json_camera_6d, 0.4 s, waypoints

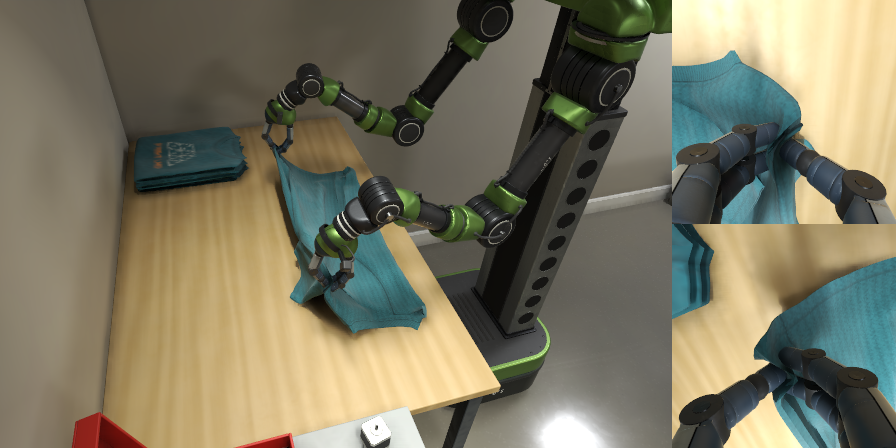R -179 -230 1443, -16 79 59, 99 12 11, 0, tips 0 -6 145, 12 4 147, -12 4 146. L -18 129 1051, -17 79 59, -97 -4 -23, 0, tips 0 4 144, 12 -11 146, -12 -10 146. Base. Camera 1716, 1 -77 -64
{"right": {"position": [-0.179, -0.230, 1.443], "rotation": [-0.012, -0.596, 0.803, 0.987, 0.123, 0.106], "gripper": 0.000, "thumb": [0.000, -0.006, 0.145], "index": [0.012, 0.004, 0.147], "middle": [-0.012, 0.004, 0.146]}, "left": {"position": [-0.018, 0.129, 1.051], "rotation": [0.163, 0.608, -0.777, -0.972, -0.036, -0.232], "gripper": 0.000, "thumb": [0.000, 0.004, 0.144], "index": [0.012, -0.011, 0.146], "middle": [-0.012, -0.010, 0.146]}, "base": [0.000, 0.000, 0.000]}

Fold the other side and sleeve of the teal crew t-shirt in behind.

{"right": {"position": [-0.158, -0.260, 1.429], "rotation": [0.006, -0.571, 0.821, 0.975, 0.187, 0.123], "gripper": 0.000, "thumb": [0.000, 0.024, 0.124], "index": [0.012, -0.023, 0.130], "middle": [-0.012, -0.020, 0.132]}, "left": {"position": [0.001, 0.107, 1.034], "rotation": [0.152, 0.595, -0.789, -0.963, -0.092, -0.255], "gripper": 0.000, "thumb": [0.000, -0.026, 0.123], "index": [0.012, 0.015, 0.133], "middle": [-0.012, 0.016, 0.132]}, "base": [0.000, 0.000, 0.000]}
